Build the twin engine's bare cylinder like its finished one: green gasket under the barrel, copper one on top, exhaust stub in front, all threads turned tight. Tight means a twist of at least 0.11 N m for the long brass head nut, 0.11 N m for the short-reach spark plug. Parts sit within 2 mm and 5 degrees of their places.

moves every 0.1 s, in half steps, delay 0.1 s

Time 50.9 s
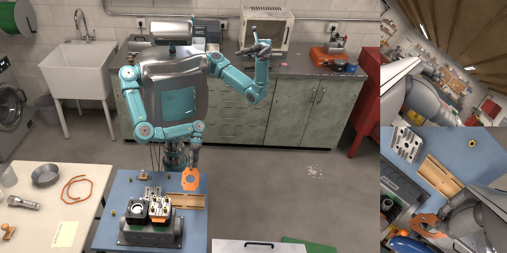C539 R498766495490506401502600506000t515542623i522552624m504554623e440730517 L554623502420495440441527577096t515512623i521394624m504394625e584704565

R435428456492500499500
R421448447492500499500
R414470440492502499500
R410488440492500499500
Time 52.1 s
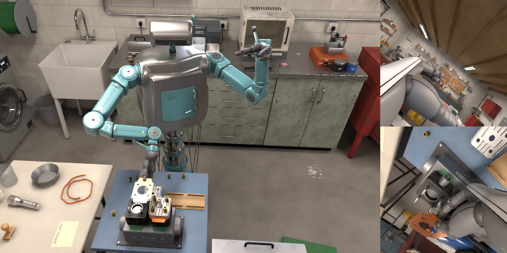C539 R445754460491493401505600492000t516542623i522552624m504554623e385713515 L554623502420495440441527577096t515512623i521394624m504394625e584704565

R481562487498498500500
R494550498
R500528502
hold
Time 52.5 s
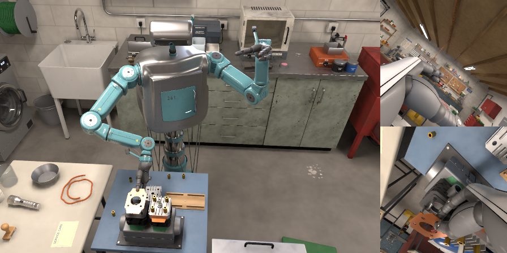C539 R441766457492492401505600491000t516541623i522552624m504554623e384717517 L554623502420495440441527577096t515512623i521394624m504394625e584704565

hold
hold
R500506500496500500500
R500512500492500499500
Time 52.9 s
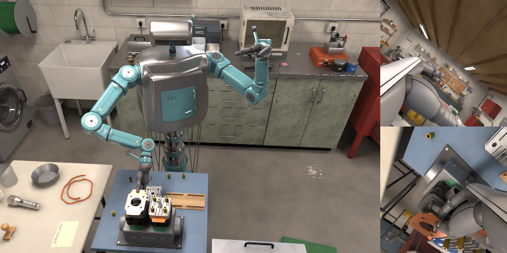C539 R441766457492491401505599491000t516541623i522552624m504553623e384717517 L554623502420495440441527577096t515512623i521394624m504394625e584704565

R502516500
R500516500
R500516500
R500516500
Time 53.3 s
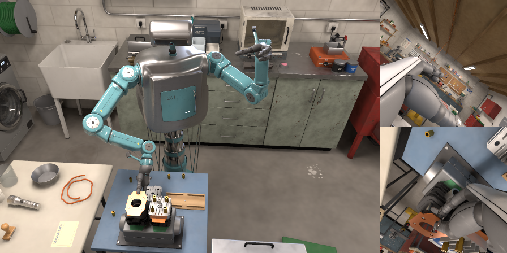C539 R441769457492488401505599488000t516541623i522552624m504553623e386719518 L554623502420495440441527577096t515512623i521394624m504394625e584704565

R500510500
hold
hold
R500500500508500501500t504520491i498489495m500495498
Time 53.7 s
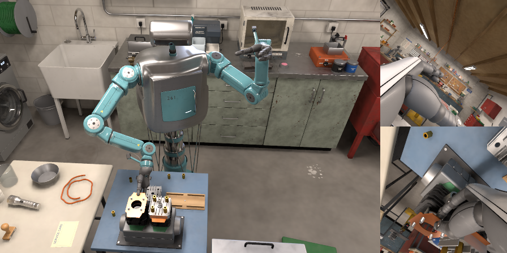C539 R441771457492488401505599488000t516541623i522552624m504553623e386720518 L554623502420495440441527577096t515512623i521394624m504394625e584704565

R500500500518502499500t504516494i498492497m500496499
R500500500526502500500t503513495i499494498m500497499
R500502500532502500500t503511496i500495498m500498499
R500502498536502498500t503510496i500496498
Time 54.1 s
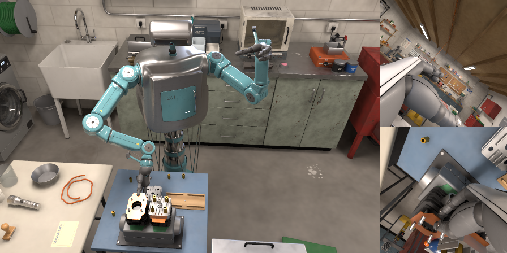C539 R441772457491503400505600502000t516541624i521553624m504553624e385717517 L554623502420495440441527577096t515512623i521394624m504394625e584704565

R502502498538502499500t502509497m500499500
R500502500538502499500t502508498i499496499
R500504498538502499500t501507498i499496499
R500504498538504501500t501506498
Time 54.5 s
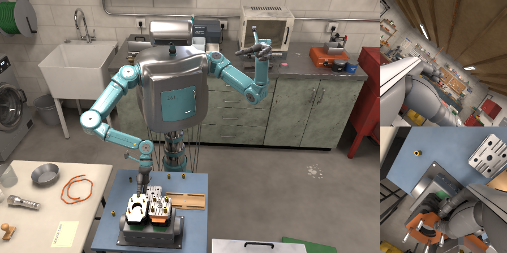C539 R441774457489530405506595529000t516541624i521554625m504555625e385712515 L554623502420495440441527577096t515512623i521394624m504394625e584704565

R500504498534504500500i500496499
R500502498526502500500
R500502498520500499500t501504499i500497499
Rt500502500i500499500m500499500
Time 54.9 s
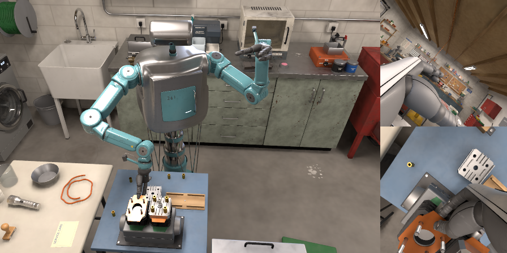C539 R442775457488550414507587549000t516541624i521554625m504554625e388710512 L554623502420495440441527576096t515512623i521394624m504394625e584704565

Rt500500499i500501500m500501500
Rt500500499i500502500m500502500
Rt500499500i500503500m500503500
Rt500498500i500504500m500504500
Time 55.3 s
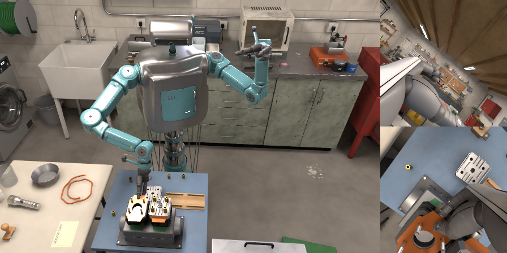C539 R442775457488553416507585552000t516539624i521554625m504555624e388710512 L554623502420495440441527577096t515512623i521394624m504394625e584704565

Rt500495500i500507500m500507501
Rt500494500i500509501m500507501
Ri500509502m500507502
Ri500504501m500507502
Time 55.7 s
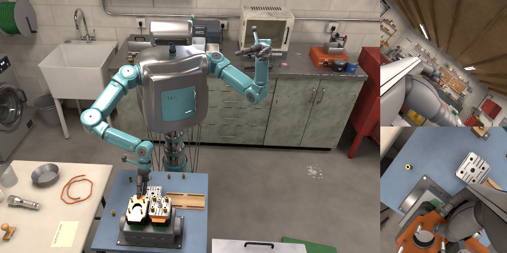C539 R442775457488553416507585552012t515534624i521561625m504559623e388710512 L554623502420495440441527577096t515512623i521394624m504394625e584704565

Ri500499500m500507503
hold
Rm500501501
hold
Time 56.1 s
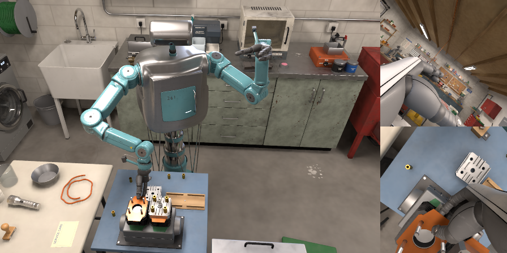C539 R442775457488553416507585552016t516532624i521562625m504564626e388710512 L554623502420495440441527577096t515512623i521394624m504394625e584704565

hold
R503498514504512500500m500499500
R506496526510526499500t500496500i501503500m500504500
R512494533514540495500t500491500i501510500m500509499
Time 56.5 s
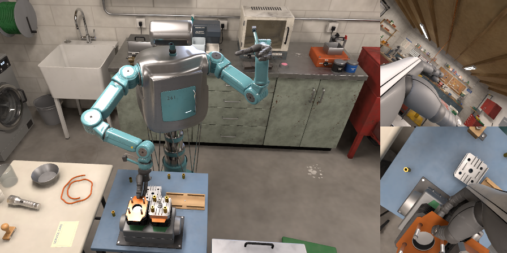C539 R442775460481555419512583554018t516531624i521562625m504565626e389710512 L554623502420495440441527577096t515512623i521394624m504394625e584704565

R512494535516552495500t500486500i500515500m500513499
R512500533517558493500t500483500i500517500m500515500
R510506527517560489500t500482500i500516500m500516500
R510512523517560487500t500482500i500516500m500517500
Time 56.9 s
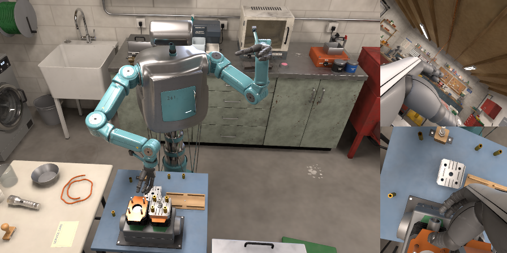C539 R443775467456566439539575553055t515513624i522582626m504583626e395712510 L554623502420495440441527577096t515512623i521394624m504394625e584704565

R511514519515560487500t500482500i500517500m500517500
R509518517513560485500t500483499i499514500m500517500
R507518517511560483500t500487498i499510499m500512499
R505516516509560481500i500507499m500507500e489508507
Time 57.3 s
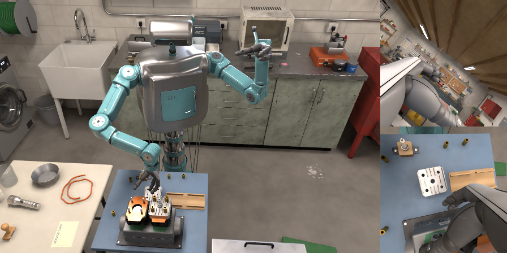C539 R445779473443576469567565536096t515491624i521602625m504604625e397716510 L554623502420495440441527577096t515512623i521394624m504394625e584704565

R505516514507560480500m500503500e483506509
R505516514505560478500
R503516516503560478500
R501516516501560480500
